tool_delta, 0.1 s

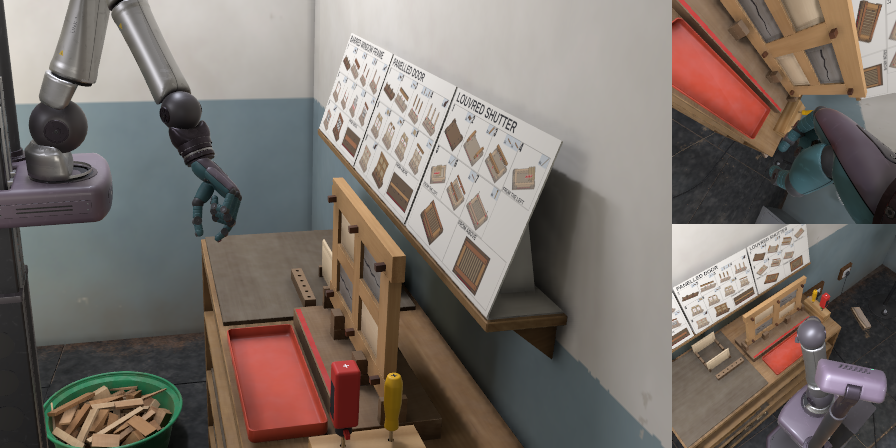R -225 547 1403, -22 85 -48, 96 27 4, 11, tips 16 28 124, 16 64 125, 6 44 73, -10 40 66, -21 39 59. Camera 1653, 1 35 94, 100 -3 0

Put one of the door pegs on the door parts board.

R538550490484497507504t500497500i500503500m500500500r500500500l500500501
